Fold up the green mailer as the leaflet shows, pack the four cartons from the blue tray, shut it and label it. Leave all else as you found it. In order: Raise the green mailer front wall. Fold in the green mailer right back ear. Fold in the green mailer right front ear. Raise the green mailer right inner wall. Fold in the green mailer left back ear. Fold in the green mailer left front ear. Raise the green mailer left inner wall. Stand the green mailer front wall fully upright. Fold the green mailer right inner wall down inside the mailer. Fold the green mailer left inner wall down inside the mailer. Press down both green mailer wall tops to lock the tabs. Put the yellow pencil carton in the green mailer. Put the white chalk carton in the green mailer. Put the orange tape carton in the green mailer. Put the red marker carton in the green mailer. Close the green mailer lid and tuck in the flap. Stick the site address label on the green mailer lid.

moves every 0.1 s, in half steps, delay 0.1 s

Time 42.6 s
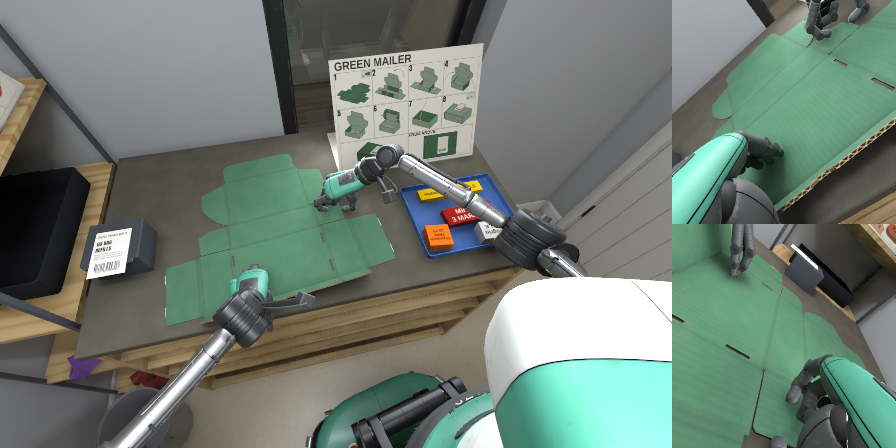C557 R503670370485599498402485487021t516521608i517571608m506544575r490540566l479539560e596629325 L464667307500600498524498403096t515513623i521394624m504395625r488393622l472397603e430601210

R490490495499500503500
R490486495499500505500t502506498 Lm502503502
R491484496497502507500t502506498
R488480496498502508500 Lm503502501
R485476495497500511500t502507498
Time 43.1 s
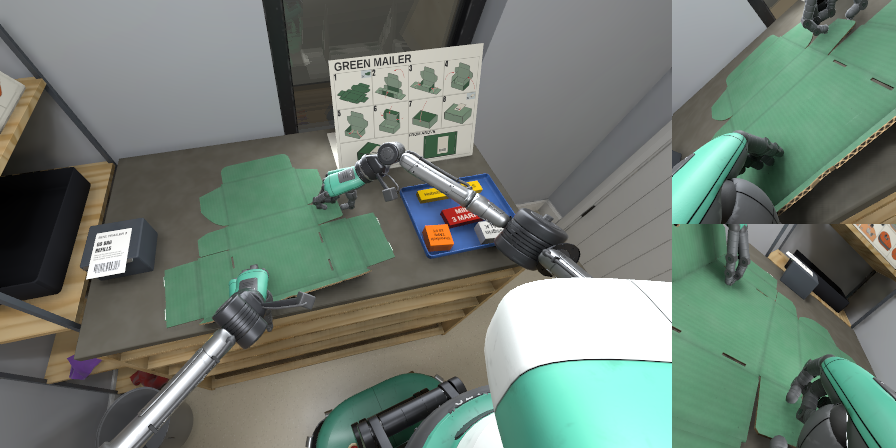C557 R502667370482598497403481487021t516521607i517571608m506544575r490540566l479539560e597629325 L464667306500600498524498403096t515513623i521394624m503395626r488393622l472397603e430601210

R481468493496500521500
R479460492496502528500t503507498 Lm503501501
R477458493496504528500t501501500 Lt500499500
R470460493497508523500t499496501
R457468491498514513500 Lm502501502
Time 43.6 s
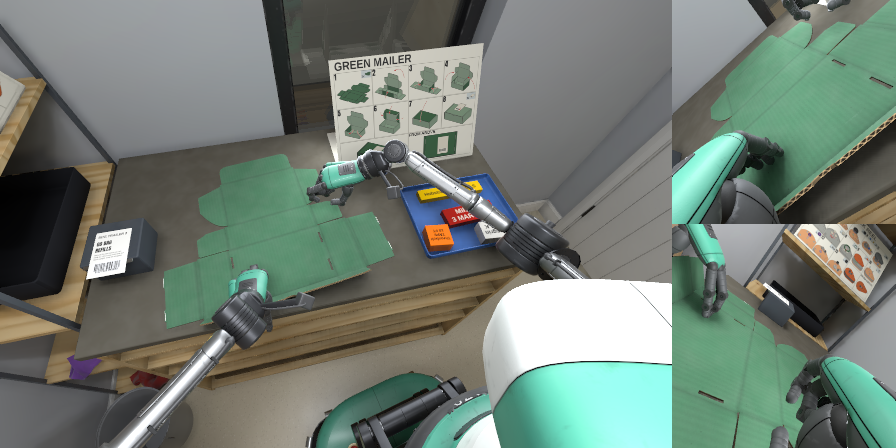C557 R496657368462592495408462490015t518527605i517571608m506544575r490540566l479539560e599632324 L464667306500600498524498403096t515512623i521394624m504394625r488393622l472397603e430601210

R449480489498518501500 Lt500501500
R446500488500520496500e479488503
R446518488501520495500e478492502
R453534491501520502500 Lm502500501
R457544491502520511500
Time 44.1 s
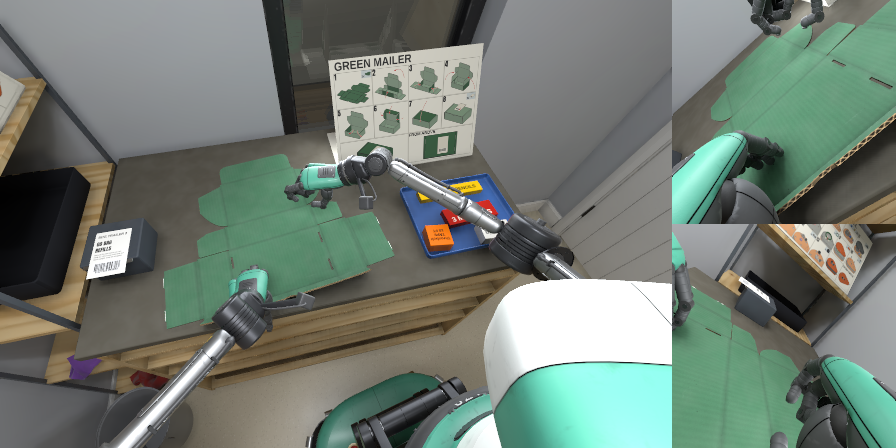C557 R481657365461592503408461507019t517523606i517571608m506544575r490540566l479539560e594632323 L464667306500600498524498403096t515513623i521394624m504394626r488393622l472397603e430601210

R464548491502514520500
R472546491502506522500
R484532496502502515500 Lm503500500
R496506500501500506500
R509464504500496500500 Lm503499500
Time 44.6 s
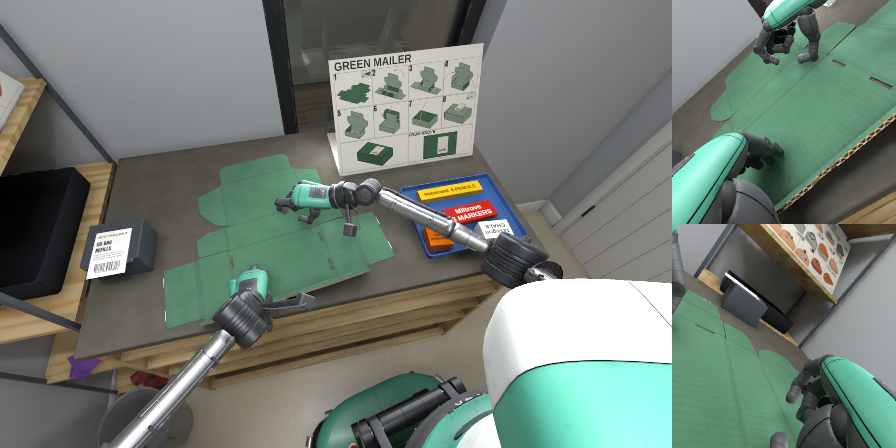C557 R475666363449586507415449512019t517523606i517571608m506544575r490540566l479539560e592640318 L464667306500600498524498403096t515513623i521394624m504394625r488393622l472397603e430601210

R524430504500492496500 Lm502499501
R543422493499490498500
R557434475498490501500
R570454460499492503500e580498505
R574468448499492503500
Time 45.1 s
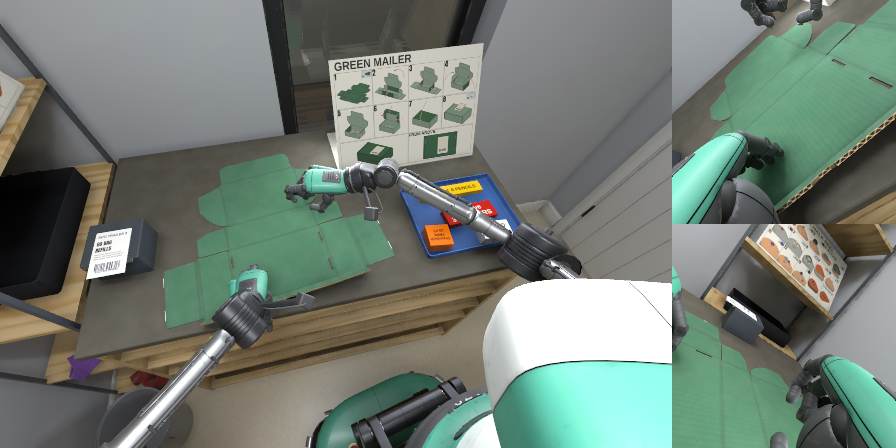C557 R487648358449586504414449505019t517523606i517571608m506544575r490540566l479539560e606636322 L464667306500600498524498403096t515513623i521394624m504394625r488393622l472397603e430601210

R577476442499492503500
R572478445498492504500
R545486466 Lm502499501
R514496489497496499500
hold
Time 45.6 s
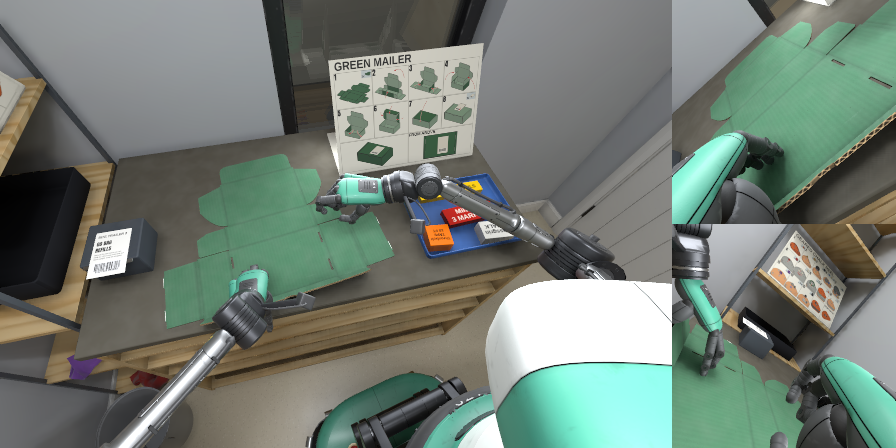C557 R501643347447585501415447501019t517523606i517571608m506544575r490540566l479539560e622637319 L464667306500600498525498403096t515513623i521394624m504394625r488393622l472397603e430601210

hold
hold
R501502502
R501514518500498493500
R501536548502492480500 Lm503498501
R500552570503488470500
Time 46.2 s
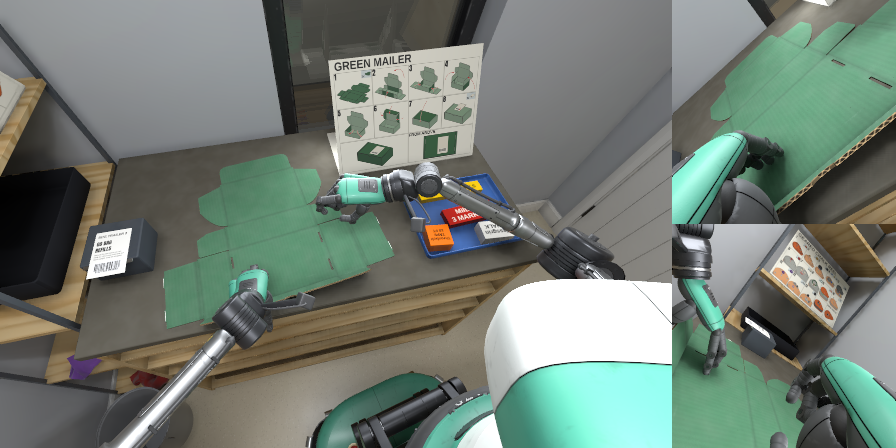C557 R502644348449586500414449500019t517523606i517571608m506544575r490540566l479539560e621637319 L464667306500600498524498403096t515513623i521394624m504394625r488393622l472397603e430601210

R501556574503486466500
R502558573503486466500
R502558573503486466500
R502562562503490470500 Lm502498501
R501566541503494482500
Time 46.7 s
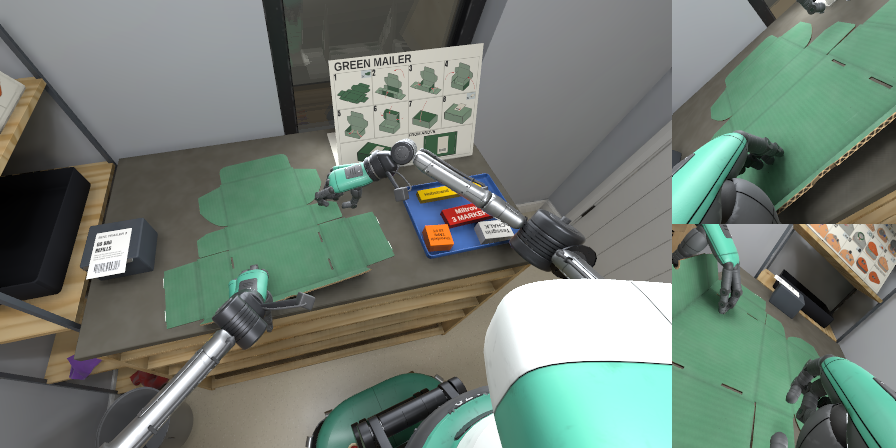C557 R503659367476597497404476488019t517523606i517571608m506544575r490540566l479539560e603629325 L464667306500600498525498403096t515513623i521394624m504394625r488393622l472397603e430601210

R503562521504498491500
R502546511502500496500
R500526504
hold
hold
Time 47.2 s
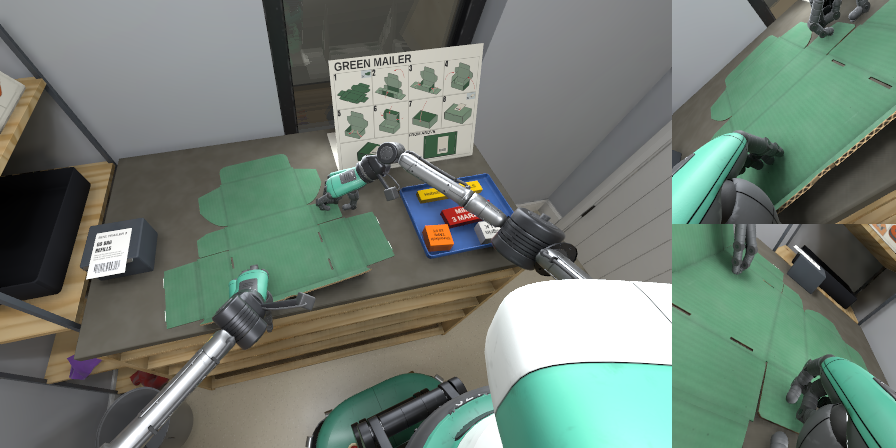C557 R504671372485599498402485484018t517524605i517571608m506544575r490540566l479539560e595629325 L464667306500600498525498403096t515513623i521394624m504394625r488393622l472397603e430601210

Rt500499502
hold
R497508502498500504500t500498502
R491506501496500512500 Lm503499501
R486504499495500519500
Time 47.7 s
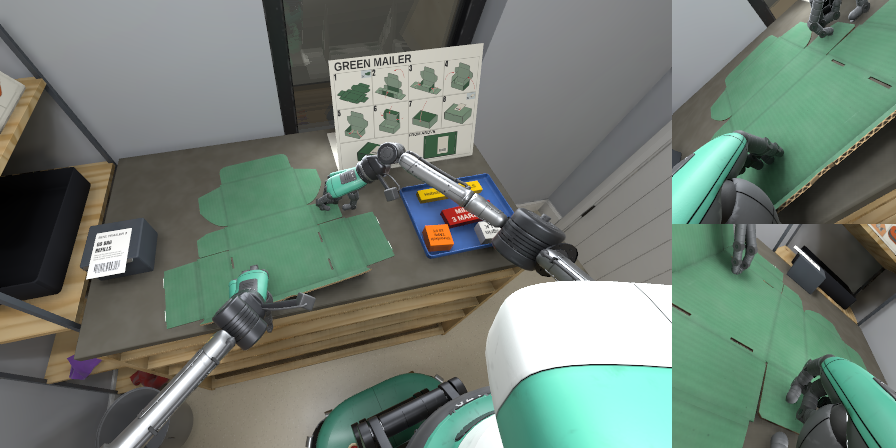C557 R503671372482598497403482484019t517523606i517571608m506544575r490540566l479539560e595629324 L464667306500600498525498403096t515513623i521394624m504393625r488393622l472397603e430601210

R485502498496500521500
R489504497496500516500
R495506499t500500501
R496508500498500504500
Rt500501500
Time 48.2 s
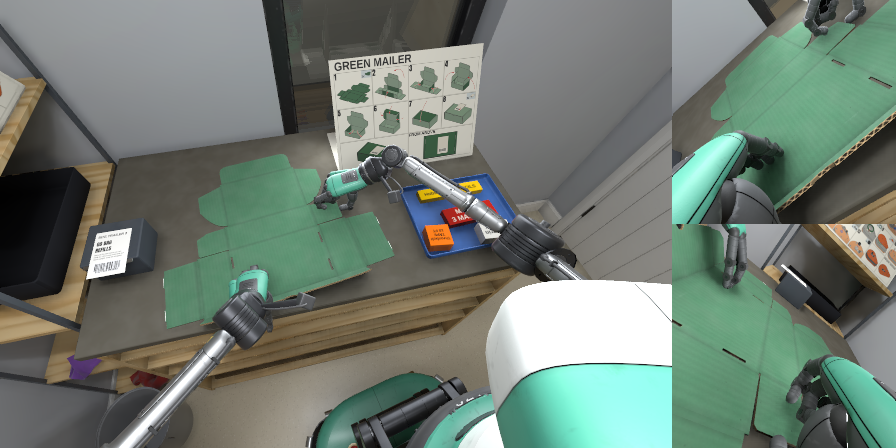C557 R501670371472596496405472485021t516521607i517571608m506544575r490540566l479539560e596632323 L464667306500600498525498403096t515513623i521394624m504393625r488393622l472397603e430601210

hold
R496508500t500502500 Lm503499500
R496506500
R496500500499500503500t500503499
R495494499499500505500t501503499
R493484500498500508500t501504499
R490478499498500508500t501504499e507496503
R488474496498500508500
R485474495497500511500t501505499
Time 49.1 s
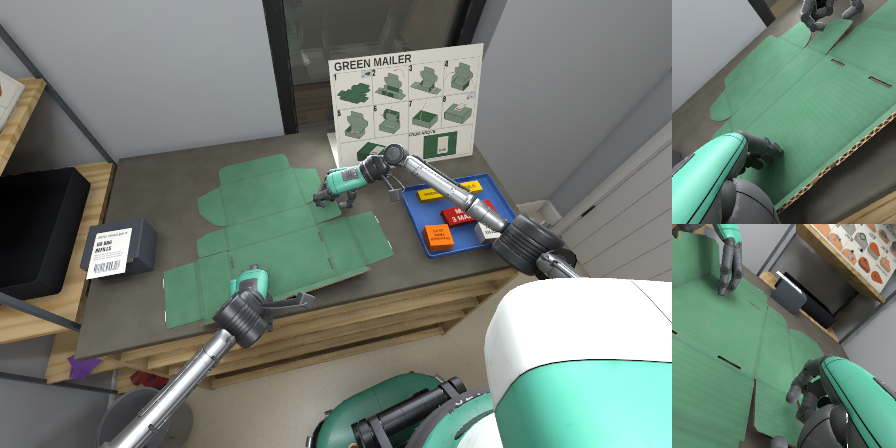C557 R500667371468595495407468485021t516521607i517571608m506544575r490540566l479539560e597632323 L464667306500600498525498403096t515513623i521394624m504394625r488393622l472397603e430601210

R485478495t502505499
hold
R492498495499500503500t503505499 Lm503499502
R493502497
hold
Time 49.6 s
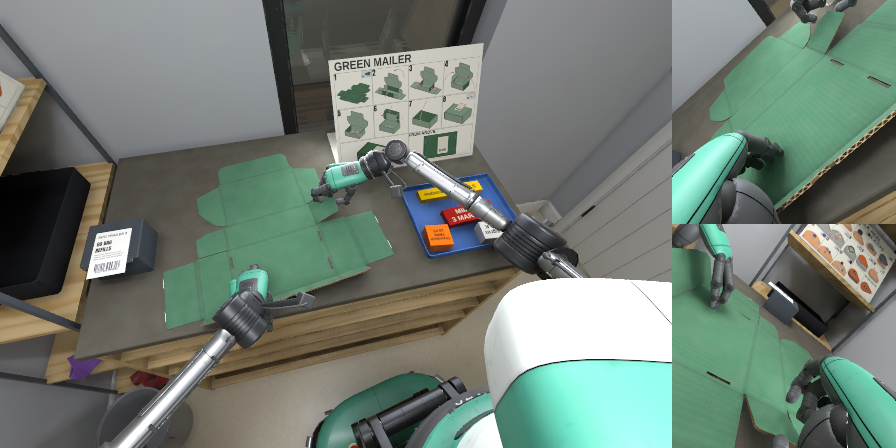C557 R499662371463593494408463485019t515523606i517571608m506544575r490540566l479539560e598632324 L464667306500600498525498403096t515513623i521394624m504393625r488393622l472397603e430601210

R485492495
R473476490498502504500t504504500
R458466485499506505500
R447468483499512505500
R440476482498516501500 Lm503500500
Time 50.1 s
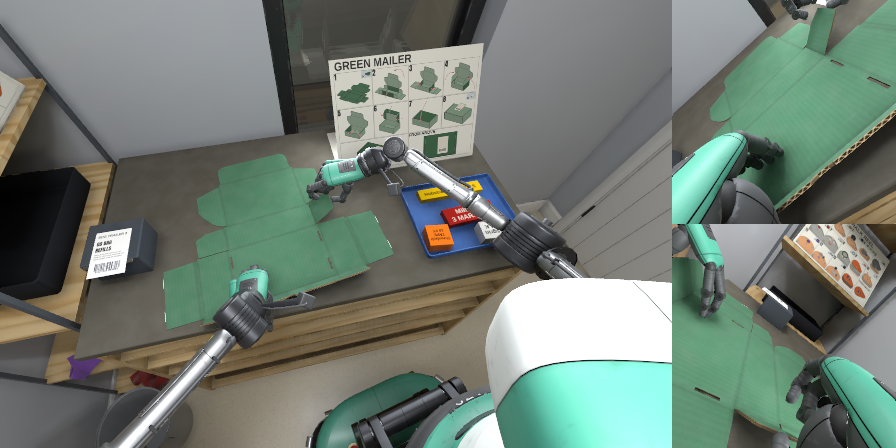C557 R495658370461592495409461487018t518524605i517571608m506544575r490540566l479539560e596631324 L464667306500600498525498403096t515513623i521394624m504393626r488393622l472397603e430601210

R439490483500520496500
R441510484501522497500t500501500 Lm502500500
R445532486500526504500t499500501
R453548488501524513500t498499501e495530484
R459556487503512524500t498498501e494544475 Lm501501501
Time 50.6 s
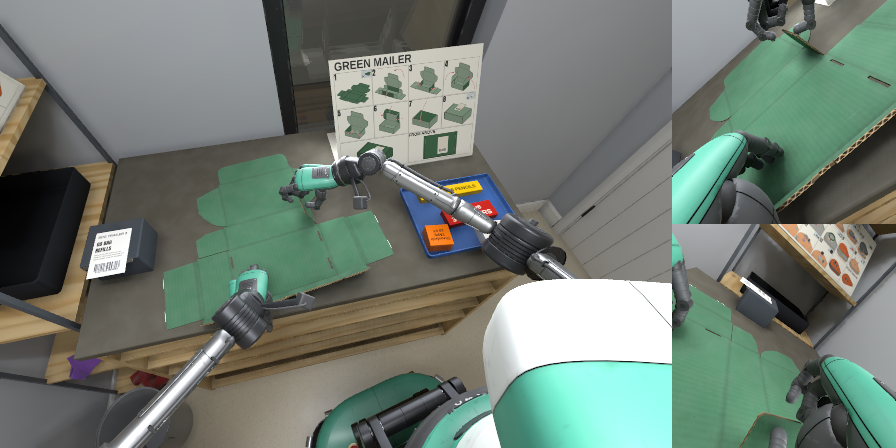C557 R479658365461592501408461504016t519526606i517571608m506544575r490540566l479539560e590632323 L464667306500600498524498403096t515513623i521394624m505393625r488393622l472397603e430601210

R473548490502504522500t499497500
R487526498501502513500t499497500
R504486502500498504500 Lm502501502
R516450504499494498500
R532424499501492497500t500499500
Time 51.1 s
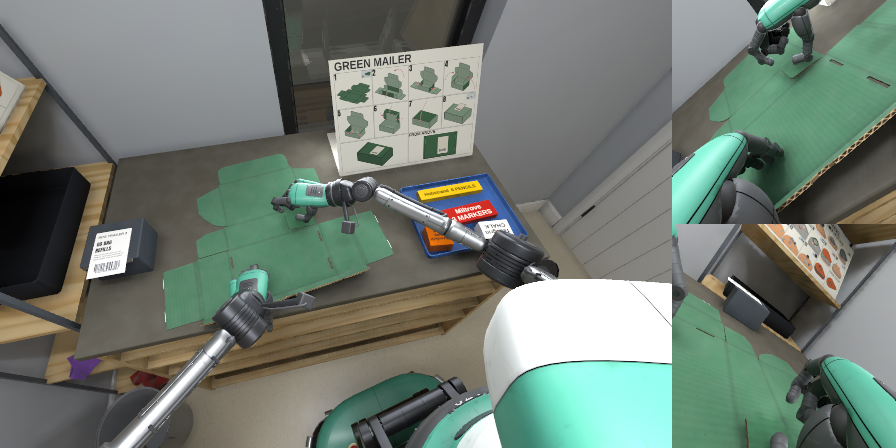C557 R474663363449586505414449508019t517523606i517571608m506544575r490540566l479539560e591637320 L464667306500600498524498403096t515513623i521394624m504393625r488393622l472397603e430601210

R552426485500490500500
R566444470498490501500 Lm502501501
R574460456499492503500e586502504
R578472448499492503500
R581476444498490504500
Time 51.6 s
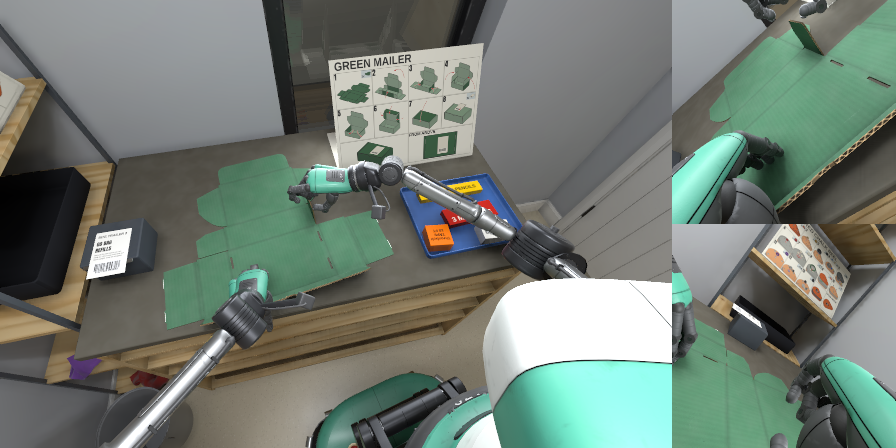C557 R490647355448586502414448501019t517523606i517571608m506544575r490540566l479539560e611636322 L464667306500600498524498403096t515513623i521394624m504393625r488393622l472397603e430601210

R562482456
R530492480
hold
hold
Lm501502501
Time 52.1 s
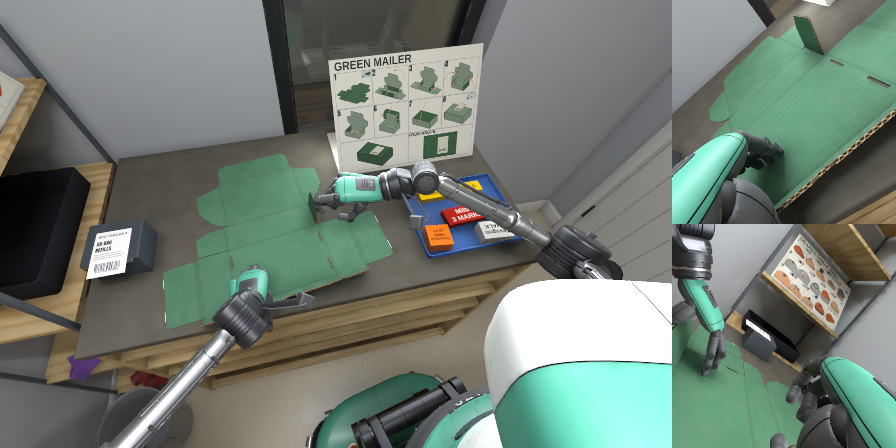C557 R500643348447585499415447499020t517523606i517571608m506544575r490540566l479539560e620637320 L464667306500600498524498403096t515513623i521394624m504393625r488393622l472397603e430601210

hold
R509508480500506496500
R527518444498516489500
R541526417498524485500
R546526409497526483500 Lm502501502
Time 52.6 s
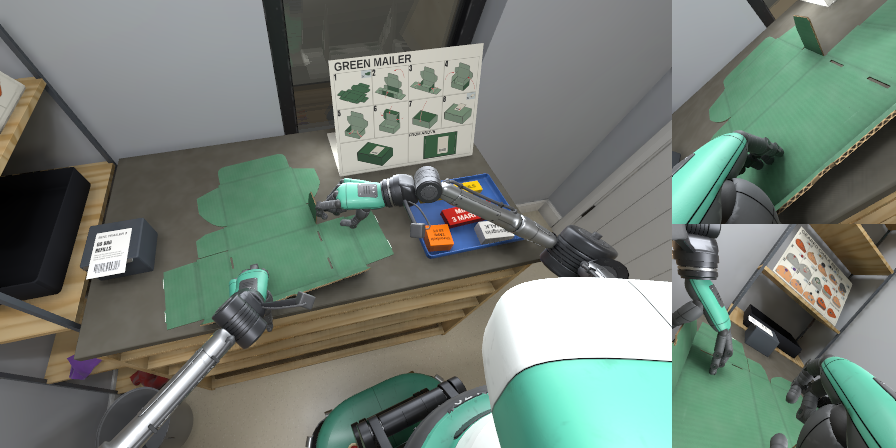C557 R503645343450587502413450503020t517523606i517571608m506544575r490540566l479539560e625636319 L464667306500600498524498403096t515513623i521394624m504394625r488393622l472397603e430601210

R545528408496526481500
R546530409496528481500 Lm502502502
R535538434496524486500
R514554477498514492500
R496554516499500494500
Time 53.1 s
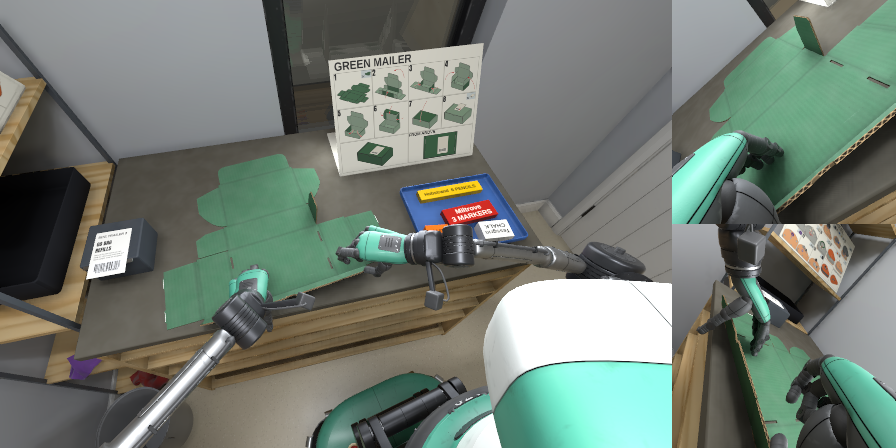C557 R515655319465593510411464527020t517523606i517571608m506544575r490540566l479539560e636642310 L464667306500600498524498403096t515513623i521394624m504393626r488393622l472397603e430601210

R483534541500488496500 Lm502503501
R471510553499478498500
R463490555500470500500t500501500
R453480547500466500500
R441480531500464500500
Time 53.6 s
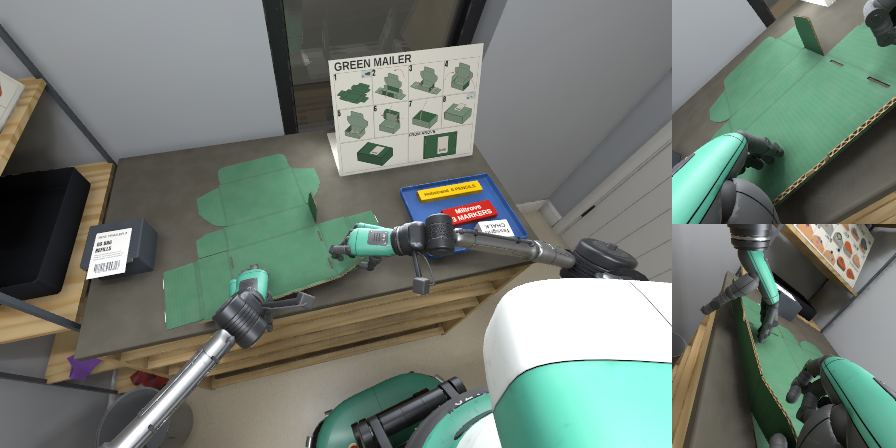C557 R510660329467594505407466514020t517522606i517571608m506544575r490540566l479539560e631638315 L464667306500600498524498403096t515513623i521394624m504393625r488393622l472397603e430601210

R435482509501462502500
R435486485501462502500
R438492467500462500500
R445500451500462500500
R454512439500466500500t500502499
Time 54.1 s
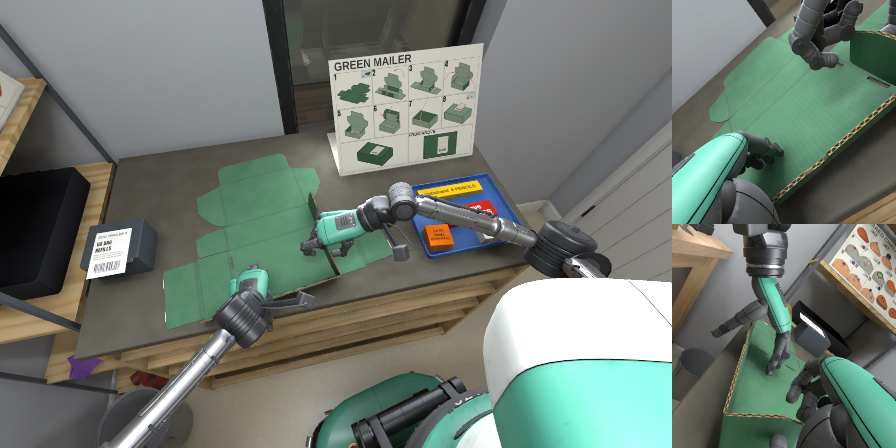C557 R494656328467594493408466482020t517522607i517571608m506544575r490540566l479539560e612635322 L464667306500600498524498403096t515513623i521394624m504394625r488393622l472397603e430601210

R467522434500476500500
R481522449500488500500
R492512475
R509486506
R526450536499506498500e524472516
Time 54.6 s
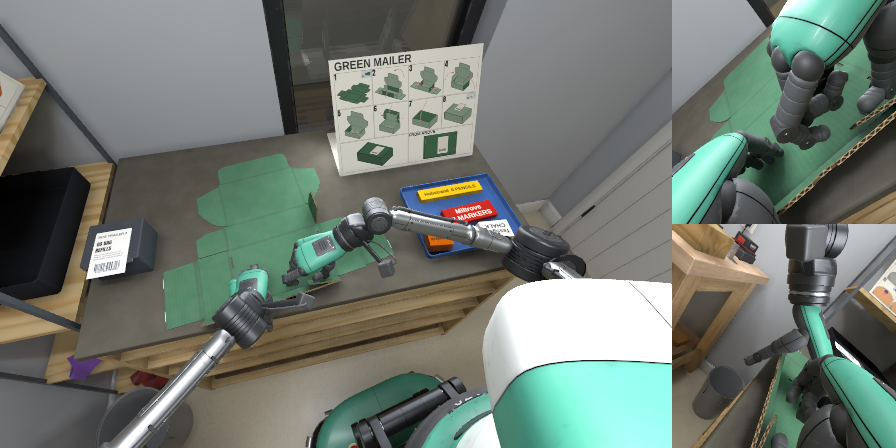C557 R487659314469594487413466464019t516523606i517571608m506544575r490540566l479539560e603637321 L464667306500600498524498403096t515513623i521394624m504393625r488393622l472397603e430601210

R542434554500508496500
R551438558504504491500
R555460565504500488500t501500500 Lt500499500
R556482578504500488500
R566502582504500488500t500499500
